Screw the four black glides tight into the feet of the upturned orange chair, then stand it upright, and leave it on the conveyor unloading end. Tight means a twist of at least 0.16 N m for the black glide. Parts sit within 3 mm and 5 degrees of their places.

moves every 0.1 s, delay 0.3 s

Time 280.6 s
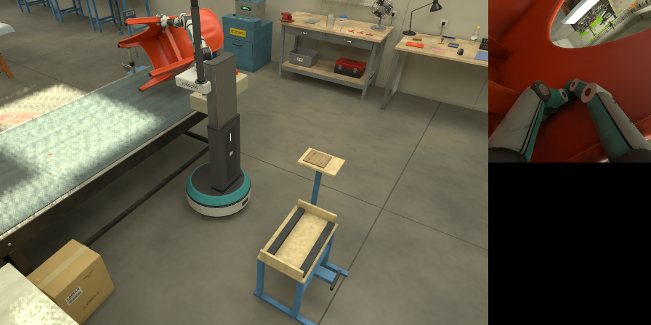C538 R304720999420511559494401510018t500493642i510489648m502523637r489518639l486490636e395685920

R502480493
R502483493
R502482495
R502480494
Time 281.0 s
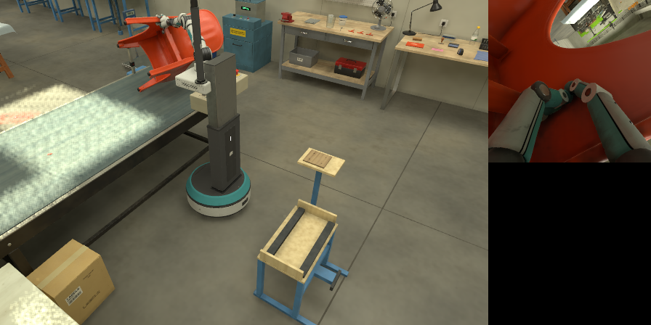C538 R304720999420511558494401510019t500494641i509490648m501524637r488519639l487490636e395686920

R500483492
R500484492
R502482494t500518486r507488492l500507500
R504472493
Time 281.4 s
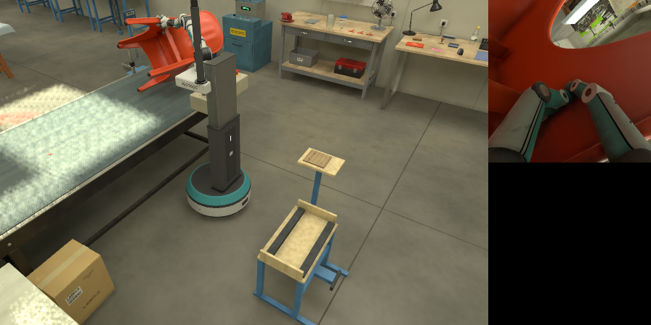C538 R304722999420511559494401510019t500495641i509491648m501524637r488519640l487490636e395687921

R502475491
R501479491
R502482495
R501482495507500487500
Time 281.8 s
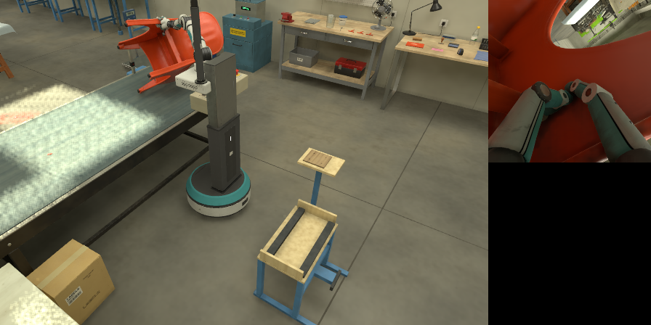C538 R304724999420511559494401510019t500495641i509491648m501525637r488519640l486489636e395686921

R500484492
R501483492507500486500
R504480495
R502481495507500487500
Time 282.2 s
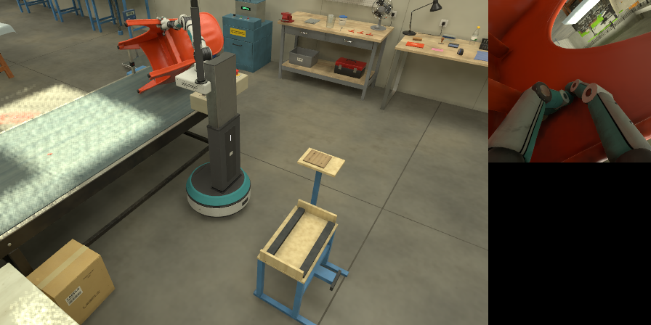C538 R304726999420513559491401509019t500496640i509492648m500526636r488520640l487488636e395687921

R502484495
R501485495
R500487495
R499489494
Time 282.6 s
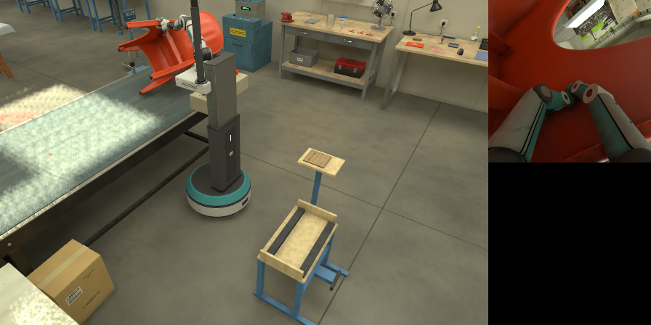C538 R305727999420514558488401507020t500498639i509494647m498528636r488521641l487487636e395688921

R497491493
R497493492
R497495492
R496498493
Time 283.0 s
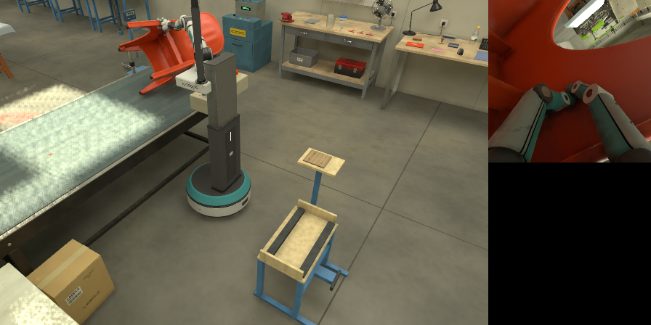C538 R306728999420514559490401509019t500498639i509493647m499527636r488520641l487488636e395688922

R495500493
R495502493
R494504493
R493505493
